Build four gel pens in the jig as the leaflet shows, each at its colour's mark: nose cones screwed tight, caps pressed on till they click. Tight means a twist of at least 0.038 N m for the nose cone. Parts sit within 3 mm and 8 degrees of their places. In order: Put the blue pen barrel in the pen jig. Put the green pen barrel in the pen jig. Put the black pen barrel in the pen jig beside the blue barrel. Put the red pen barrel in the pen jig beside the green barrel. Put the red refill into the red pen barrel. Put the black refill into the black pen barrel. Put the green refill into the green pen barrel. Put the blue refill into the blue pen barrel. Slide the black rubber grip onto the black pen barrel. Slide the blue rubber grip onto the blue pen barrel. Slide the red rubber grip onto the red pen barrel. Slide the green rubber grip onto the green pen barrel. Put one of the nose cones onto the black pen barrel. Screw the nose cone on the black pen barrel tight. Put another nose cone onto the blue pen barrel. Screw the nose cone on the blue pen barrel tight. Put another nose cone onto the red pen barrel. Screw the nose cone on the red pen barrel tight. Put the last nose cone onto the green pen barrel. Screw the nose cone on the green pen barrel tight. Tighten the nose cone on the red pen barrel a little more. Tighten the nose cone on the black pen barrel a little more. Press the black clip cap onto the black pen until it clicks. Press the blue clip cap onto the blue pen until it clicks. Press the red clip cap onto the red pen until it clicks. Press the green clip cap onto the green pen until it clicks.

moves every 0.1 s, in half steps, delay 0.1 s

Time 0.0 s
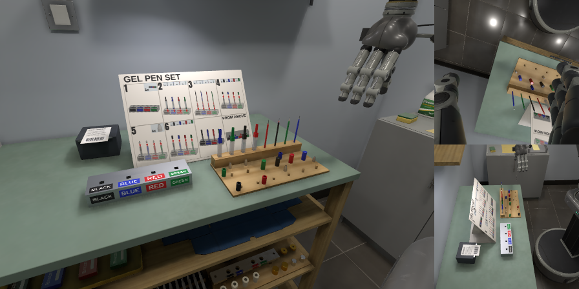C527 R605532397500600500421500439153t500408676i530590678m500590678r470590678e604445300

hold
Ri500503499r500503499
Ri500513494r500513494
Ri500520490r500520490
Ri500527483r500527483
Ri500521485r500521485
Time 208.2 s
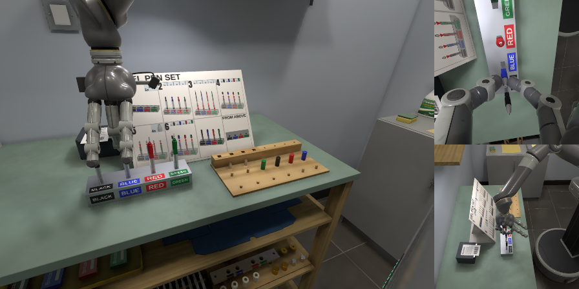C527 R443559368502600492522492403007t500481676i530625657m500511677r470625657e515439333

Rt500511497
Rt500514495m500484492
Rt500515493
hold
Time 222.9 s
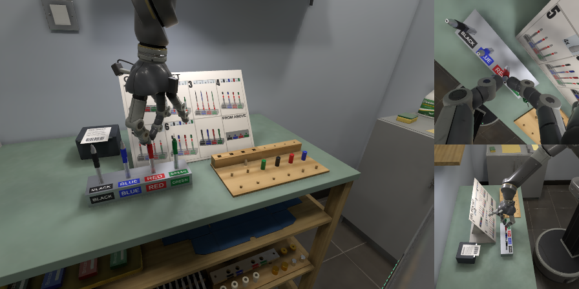C527 R458557375485599502539505592006t500481677i530625657m500511677r470625657e506422311

Rt500496499m500508501
Rt500498499m500506501
Rm500503501
hold
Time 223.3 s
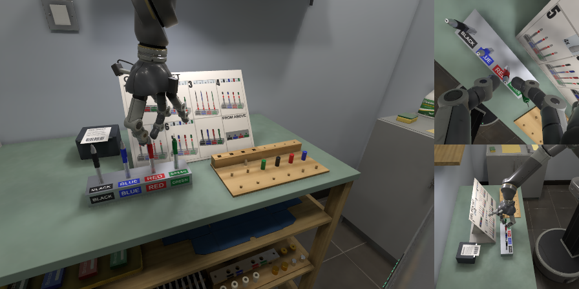C527 R458557375485599501539505592019t500477676i530625657m500519678r470625657e506422311

hold
R500500500501496498500
R500502500504474493500m500501500
R498504499507448488500
R496506498509424487500
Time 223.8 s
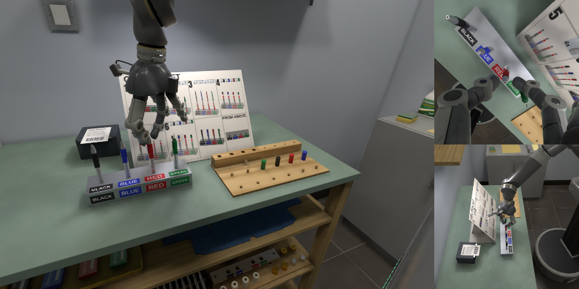C527 R458557375487599502531502595020t500477676i530625657m500520678r470625657e505422311

R497506496511406488500
R499506497513398489500
R497504496514398492500
R499502497509400496500
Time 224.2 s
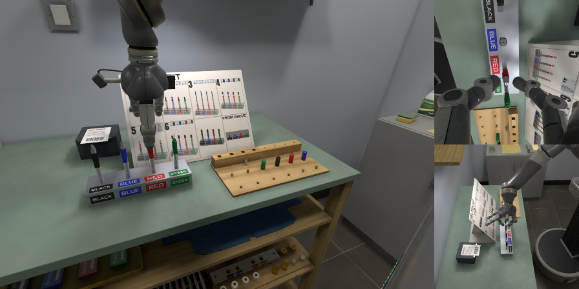C527 R458558375494600504463494593021t500477676i530625657m500521678r470625657e506423313

R500502500503398499500
R504502502500398500500
R502500501500398500500
R500498500499398502500
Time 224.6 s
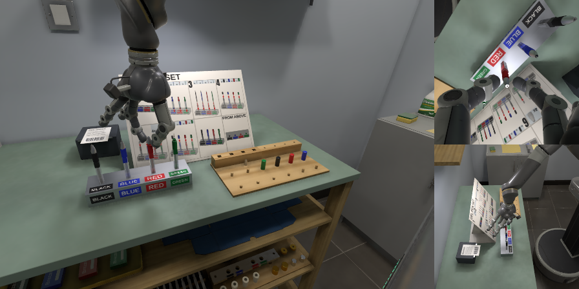C527 R458559374492600504408492539021t500477676i530625657m500521678r470625657e514424319

R499500502499398502500
R501500503500398500500
R499500502500398500500
R498500499498398499500
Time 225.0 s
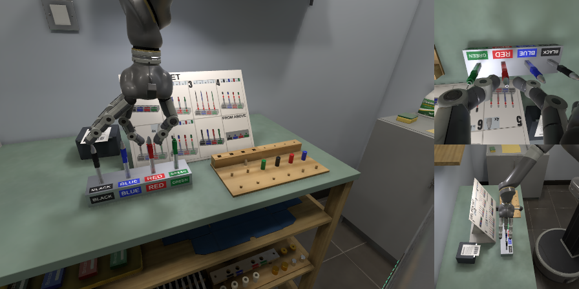C527 R458559374492600497408491461021t500477676i530625657m500521678r470625657e522427327

R500502500498398499500
R499502502500398500500
R499500502500402500500
R498500499500416500500
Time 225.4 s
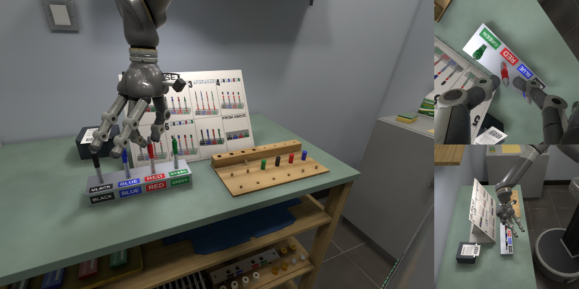C527 R458559374496600492455491411021t500477676i530625657m500521678r470625657e525433333

R500500500500436500500
R501500498500464500500
hold
R500500500
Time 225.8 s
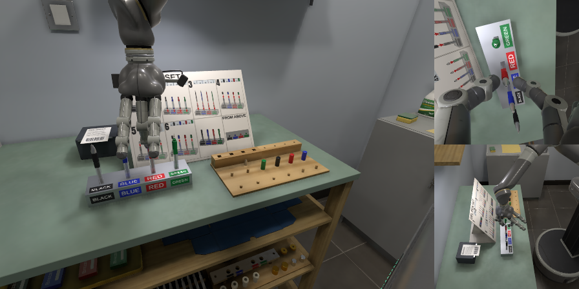C527 R458559374501600491513491401021t500477676i530625657m500521678r470625657e526435335

hold
hold
hold
Rt500506500m500488498
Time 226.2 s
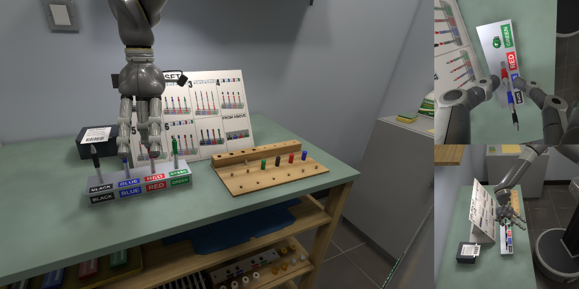C527 R458559374501600491513491401021t500477676i530625657m500521678r470625657e526435335

hold
Rm500488498
Rt500504500m500492498
Rt500506499m500488496
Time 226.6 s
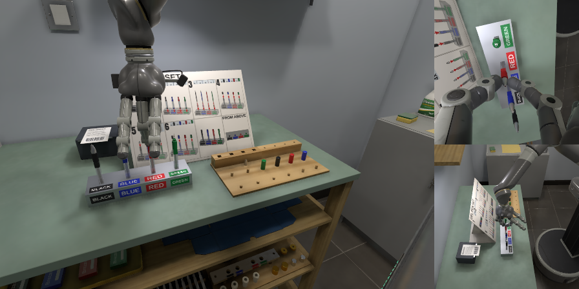C527 R458559374501600491513491401008t500481676i530625657m500511677r470625657e526435335

Rt500508498m500486494
Rt500510497m500485493
Rt500512496m500484492
Rt500514495
Rt500516494
hold
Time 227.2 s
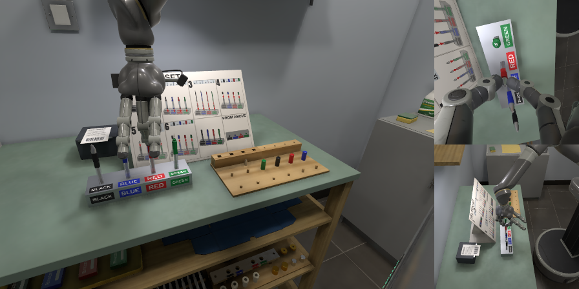C527 R458559374501600491513491401005t500482677i530625657m500510677r470625657e526435335

hold
hold
R500500500500526500500
R501500498500556500500
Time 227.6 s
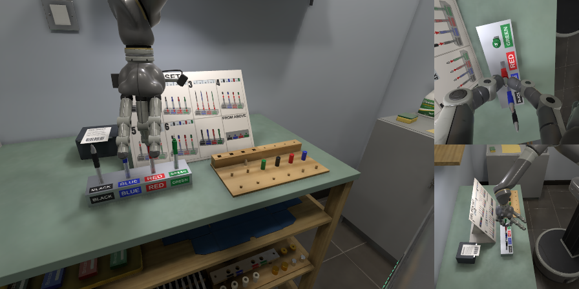C527 R458559374501600491513491401005t500483677i530625657m500511677r470625657e526435335

R499500497500578500500
R501502498500594500500
R500502500500600500500
R501502498500600500500
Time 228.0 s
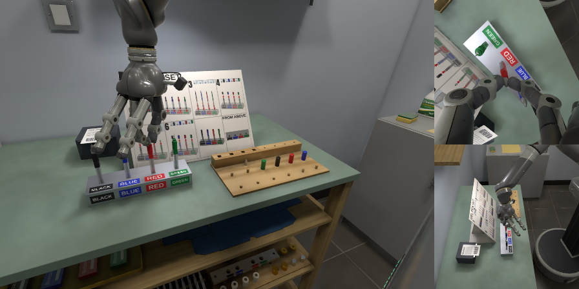C527 R458559374496600492458491410005t500484676i530625657m500511677r470625657e525432332

R501502498500600500500
R500502500500600500500
R499502502500598500500
R500504500500598500500
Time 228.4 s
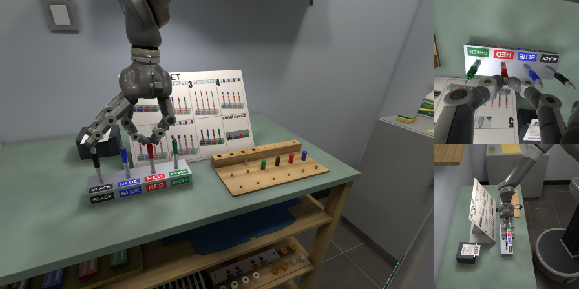C527 R457558374492600497406491466004t500484676i530625657m500511677r470625657e521427327

R500504500500600500500
R500502500500600500500
R500504500500600500500
R500504500501602498500
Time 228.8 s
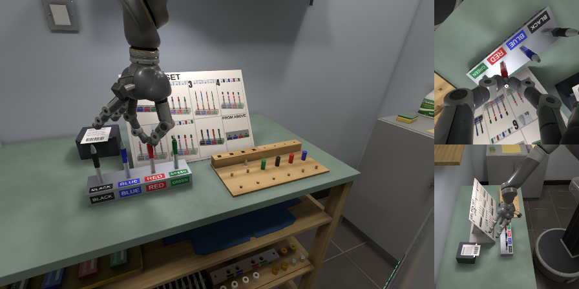C527 R457558374492600503409491541004t500484676i530625657m500511677r470625657e514424319

R501504498501604498500
R501504498500604500500
R503504499500604500500
R502504501499604497500
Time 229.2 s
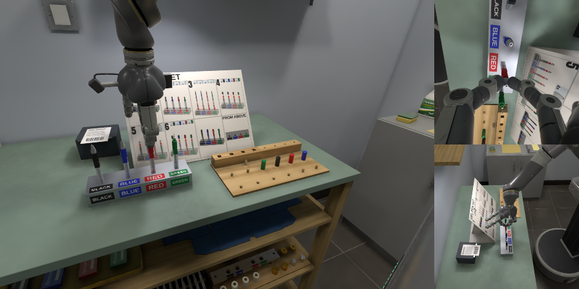C527 R458558375496600508466491594004t500484676i530625657m500511677r470625657e504423311

R500504500499604497500
R500504500501604498500
R501504498500604500500
R501504498500604500500
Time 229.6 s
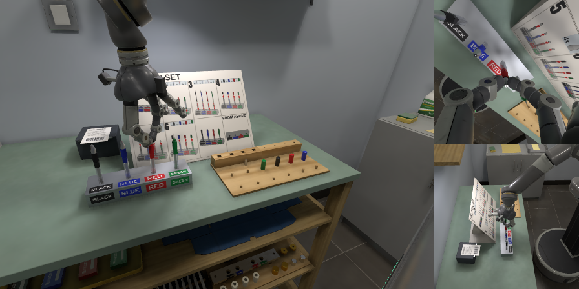C527 R458559375503600508536492593004t500484676i530625657m500511677r470625657e493427303

R501504498501604498500
R501504498501604498500
R501504498498604499500
R501504498498602499500
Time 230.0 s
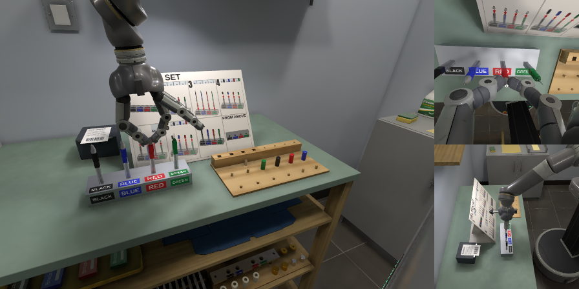C527 R458558375508600503596491528004t500484676i530625657m500511677r470625657e485432299

R501506498500604500500
R499506497500604500500
R499506497498604499500
R499506497498604499500
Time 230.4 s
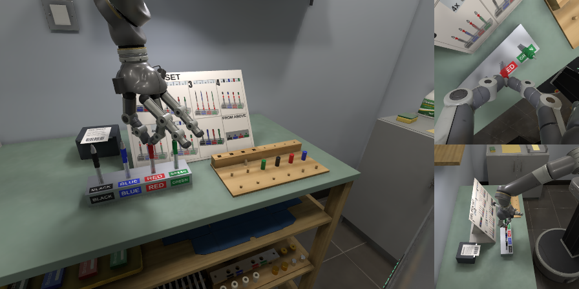C527 R458558374507600496587492450004t500485676i530625657m500511677r470625657e479439296

R499506497500596500500
R499504497500578500500
R499506497498550499500
R501506498498520499500
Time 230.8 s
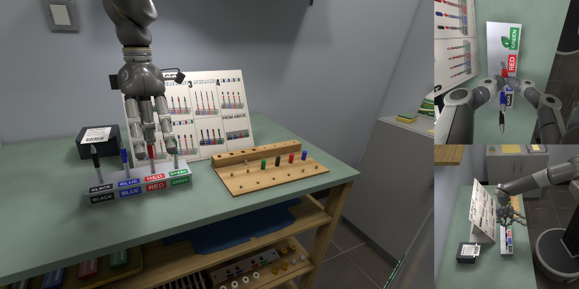C527 R458558374503600492532492406004t500485676i530625657m500511677r470625657e475444294

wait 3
Rt500499500m500497499
Rt500501500m500499500
Rt500499500m500501500
R500504500500496500500t500498500m500502500
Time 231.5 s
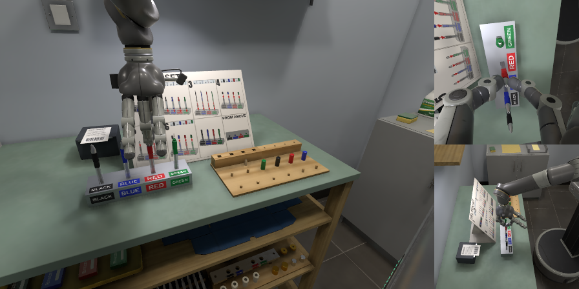C527 R458559374502600492523491403006t500483676i530625657m500512677r470625657e474445294

R500504500500472500500t500497500m500503500
R501504498498444499500t500494500m500506500
R498500499500420500500t500495499m500506500
R497498501500404500500
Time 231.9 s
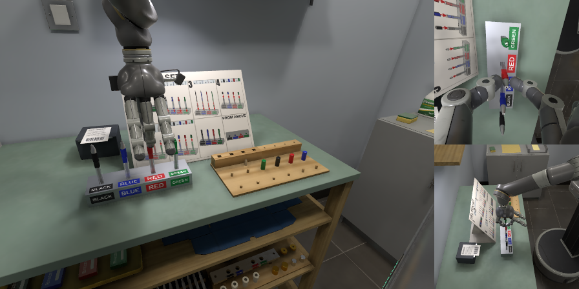C527 R458559374504600492537491408011t500481676i530625657m500515677r470625657e475444295

R500500500500396500500t500499500
R500500500500396500500
R498500499500396500500
R500498500500396500500
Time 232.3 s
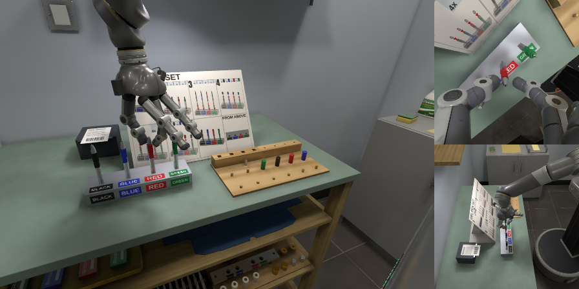C527 R458559374508600497594491467020t500477676i530625657m500520678r470625657e479438297

R501500498500396500500m500500501
R501500498500396500500
R501500498500396500500
R500498500500396500500
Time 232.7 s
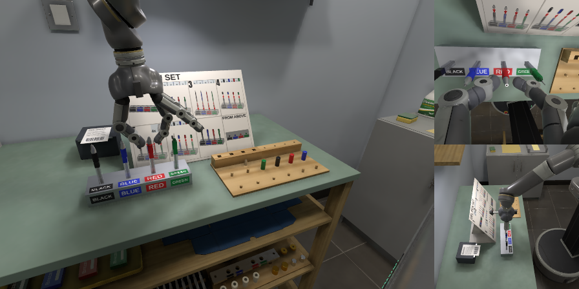C527 R458559374508600504589491546021t500477676i530625657m500521678r470625657e486432299

R502500501500396500500
R503500499500396500500
R503500499500398500500
R500498500498398499500
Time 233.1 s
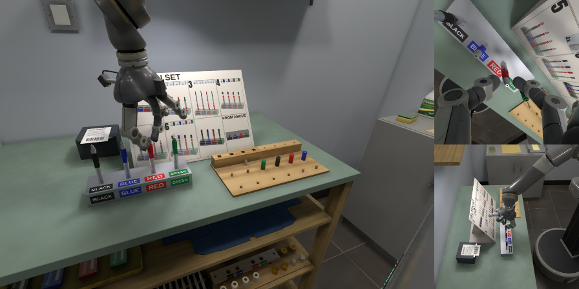C527 R458559374503600509527491596020t500477676i530625657m500520678r470625657e495426304

R500498500498396499500
R502500501499396502500
R502500501499396502500
R502500501500398500500
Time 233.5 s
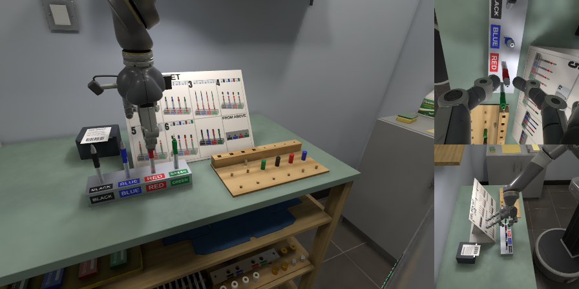C527 R458559374496600508449491586020t500477676i530625657m500520678r470625657e505423312

R500500500500398500500
R500500500497400501500
R501500503497402501500
R501500503500400500500
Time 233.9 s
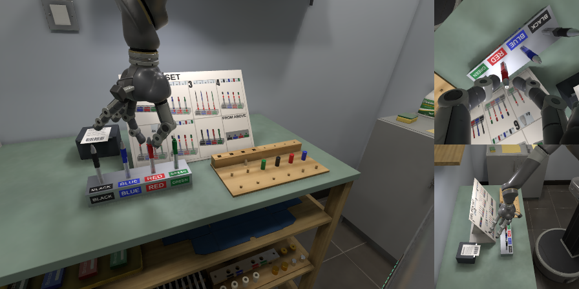C527 R458559374492600502403491524020t500477676i530625657m500520678r470625657e515424320

R500502500500400500500
R500502500500402500500
R501500503500402500500
R502500501498402499500
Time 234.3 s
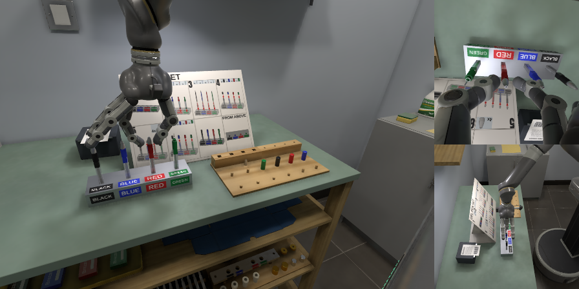C527 R458559374492600496414492449020t500477676i530625657m500520678r470625657e522428328

R500500500498402499500
R498500499500402500500
R498500499500410500500
R498500499500424500500
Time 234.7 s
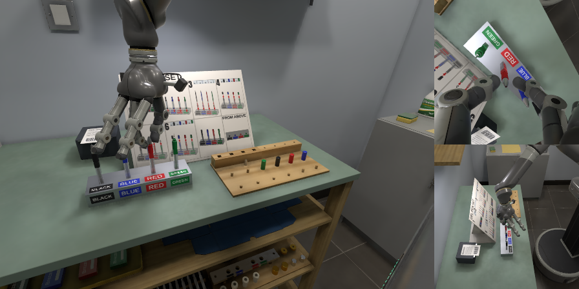C527 R458559374498600492473491404020t500477676i530625657m500520678r470625657e525433333

R500502500500448500500
R500500500500478500500
hold
R500500500
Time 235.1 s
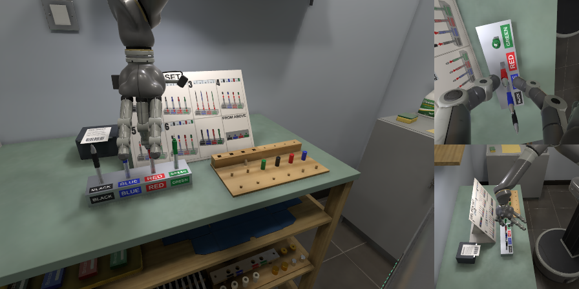C527 R458559374501600491514491401020t500477676i530625657m500520678r470625657e526435335

hold
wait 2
Rt500506500m500487497
hold
Rm500488497
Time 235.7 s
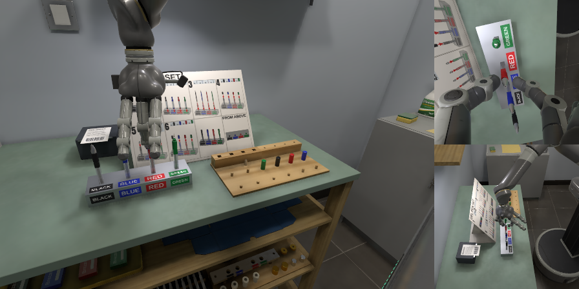C527 R458559374501600491513491401016t500478676i530625657m500518678r470625657e526435335

Rt500504500m500492498
Rt500506498m500488496
Rt500509497m500486495
Rt500511496m500485494
Rt500513495m500483492
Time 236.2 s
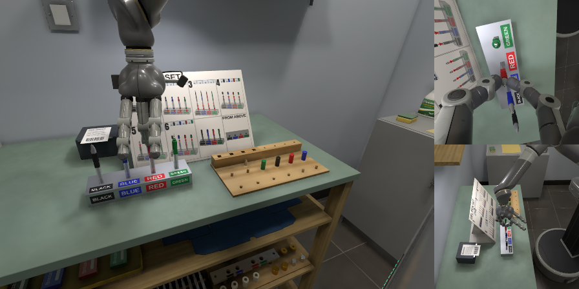C527 R458559374501600491513491401006t500481677i530625657m500510677r470625657e526435335

Rt500515494
hold
hold
hold
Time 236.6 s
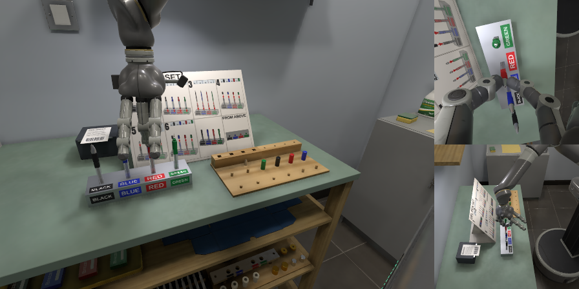C527 R458559374501600491513491401005t500482676i530625657m500510677r470625657e526435335

R500500500500526500500
R498500499500556500500
R499498497500580500500
R501498498500594500500
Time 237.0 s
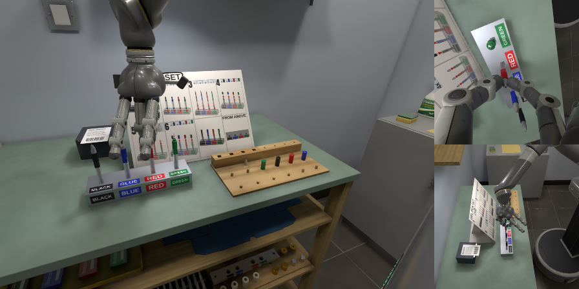C527 R458559374499600491492491401005t500482676i530625657m500510677r470625657e525435334

R500500500500598500500
R500500500500600500500
R500500500500600500500
R500498500500598500500
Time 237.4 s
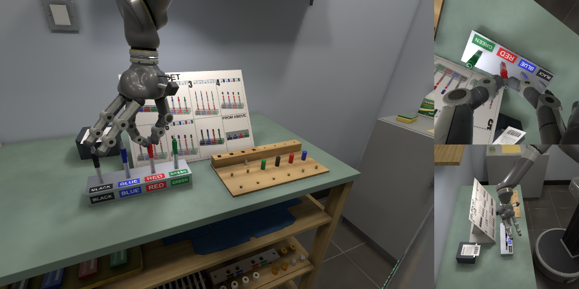C527 R457559374494600494426491433005t500483676i530625657m500510677r470625657e523430330

R500498500500598500500
R500500500502598501500
R500500500502600501500
R500498500500600500500
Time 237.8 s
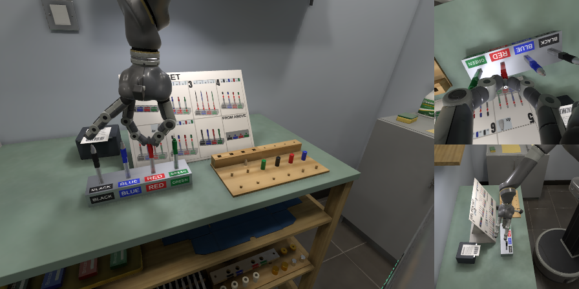C527 R457559374491600500400491503005t500483676i530625657m500511677r470625657e517425323

R499500502500600500500
R499500502500602500500
R500500500500604500500
R502500501500604500500
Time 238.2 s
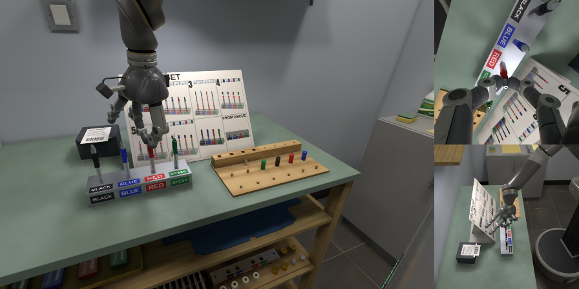C527 R457559375494600506432491573005t500483676i530625657m500511677r470625657e508423315

R502500501501604498500
R501500498501604498500
R500500500500604500500
R502500501500604500500
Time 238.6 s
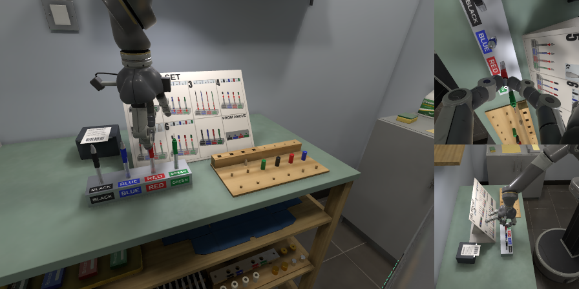C527 R458559375500600508496492600005t500483676i530625657m500511677r470625657e498425307

R502500501501604498500
R501500498501604498500
R499500497500602500500
R501500498500602500500
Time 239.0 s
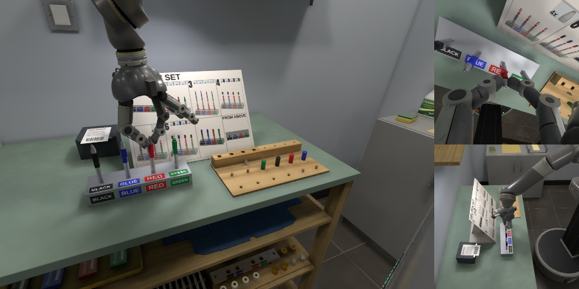C527 R458559375507600505577491564005t500483676i530625657m500511677r470625657e488430301

R503502499501604498500
R500500500501604498500
R498500499500604500500
R500500500500604500500
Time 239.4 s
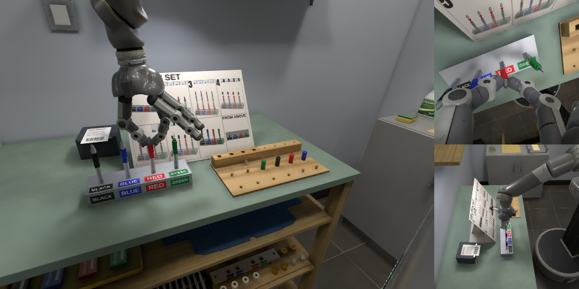C527 R458559374509600499599491488005t500483676i530625657m500511677r470625657e481437297

R501502498500604500500
R501502498500602500500e485520494
R501500498500594500500
R502500501500578500500
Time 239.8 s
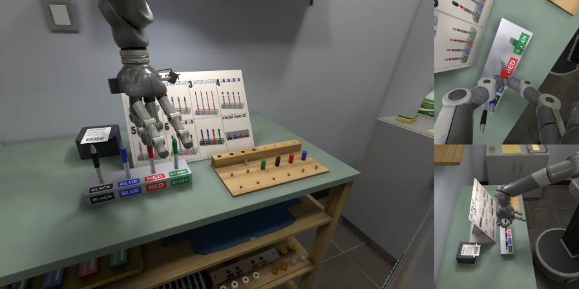C527 R458560374505600493560491420005t500483676i530625657m500511677r470625657e476442295

R500500500500550500500
R498500499500520500500
R500500500
hold
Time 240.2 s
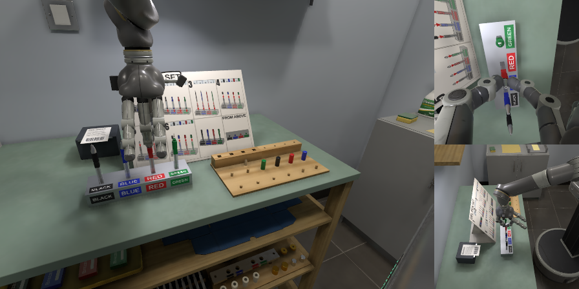C527 R458560374502600492523491403005t500483676i530625657m500511677r470625657e474445294

hold
hold
hold
Rt500501500m500497499
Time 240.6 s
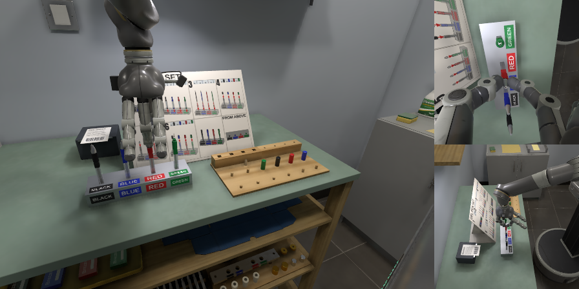C527 R458560374502600492523491403005t500483676i530625657m500511677r470625657e474445294

Rt500499500m500499500
Rt500499500m500501500
R500500500500496500500t500498499m500502499
R500500500500474500500t500497499m500503499
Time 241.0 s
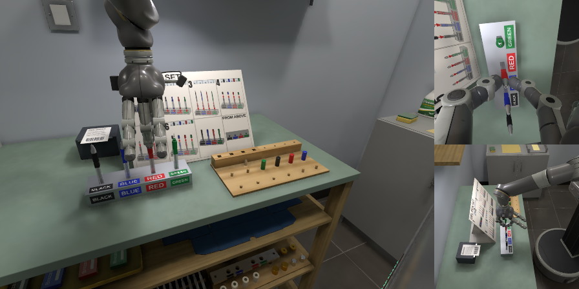C527 R458560374502600492524491403009t500481676i530625657m500513678r470625657e474445294

R500498500500446500500t500494500m500507500
R499498502500420500500t500496500
R499498502500404500500t500499500
R499500502500398500500
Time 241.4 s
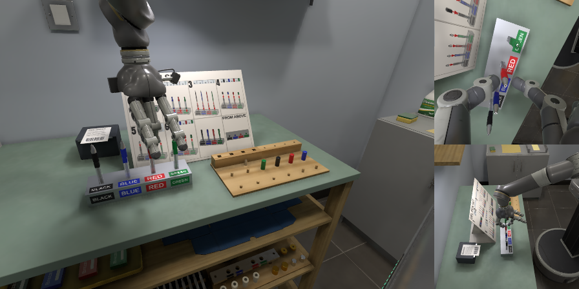C527 R458559374505600493558491419019t500477676i530625657m500519678r470625657e476442296

R500500500500396500500
R500500500500396500500
R500498500500396500500
R501498498500396500500
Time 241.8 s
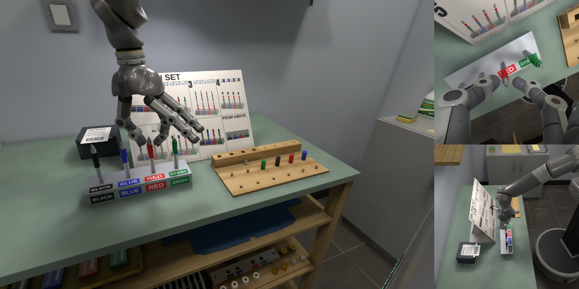C527 R458560375509600500600491497020t500477676i530625657m500520678r470625657e481437298

R501500498500396500500
R501500498500396500500
R500498500500396500500
R501498498500398500500
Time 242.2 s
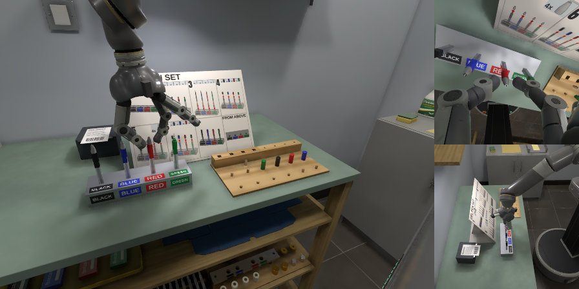C527 R458560374506600506571491570020t500477676i530625657m500520678r470625657e488430301

R501500498500396500500
R502500501500396500500
R502500501499396502500
R502498501497396501500
